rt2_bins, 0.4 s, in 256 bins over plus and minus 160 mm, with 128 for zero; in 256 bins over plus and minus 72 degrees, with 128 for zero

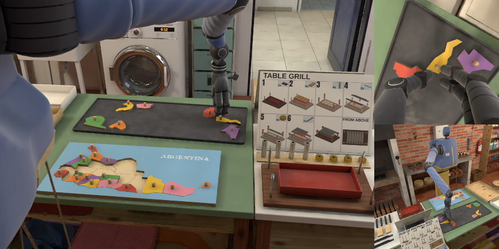R 875 -588 860, -3 -1 -100, -96 -29 3, 13, tips 0 -19 176, 15 17 178, -15 17 178. Base. Camera -636 -547 1670, 86 5 -50, 5 -100 -2

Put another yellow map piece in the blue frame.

0 127 128 111 129 129 127 233 128 128 128 128 128 128 128 128 128 128 128 128
